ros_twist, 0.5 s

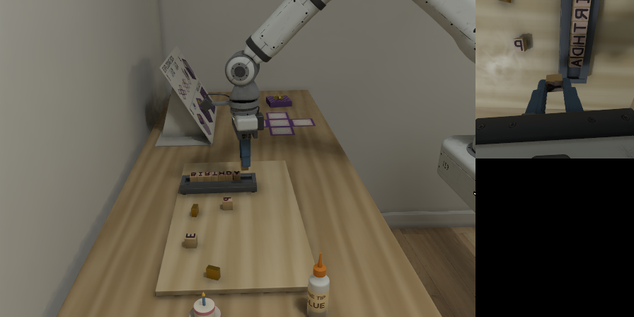R 638 -96 112, -1 1 -100, 13 -99 -1, 23. Base. Camera 644 884 543, 1 -92 -40, -100 0 -2

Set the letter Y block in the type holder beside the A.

twist: {linear: {x: -0.003, y: -0.061, z: -0.041}, angular: {x: -0.01, y: -0.01, z: -0.17}}
gripper: {position: 0.013}
cmd_vel: {linear: {x: 0.000, y: 0.000}, angular: {z: 0.000}}
